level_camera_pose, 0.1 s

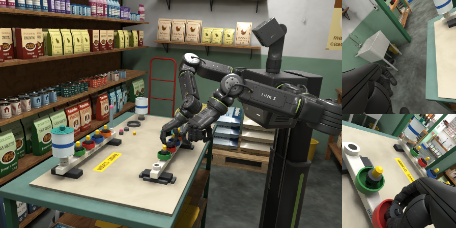R 16 495 1243, 0 100 -1, -99 0 -15, 19, tips 13 20 104, 20 51 106, 4 52 106, -9 35 47, -18 35 43. L 94 334 844, 0 100 1, 91 -1 41, 28, tips 13 -11 90, 13 -67 92, 5 -37 62, -9 -34 55, -18 -33 50. Base. Camera 598, 1 28 96, 100 -5 0
R504624561500600499401500485019t500500500i500500500m500500500r500500500l500500500 L524584461500600501591499541028t500500500i500500500m500500500r500500500l500500500 B500500500

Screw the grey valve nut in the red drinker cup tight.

R504624561500600500412500547004t503522493i498488496m500486493l501499501 L524584461500600501591499541029t499500500l500500499
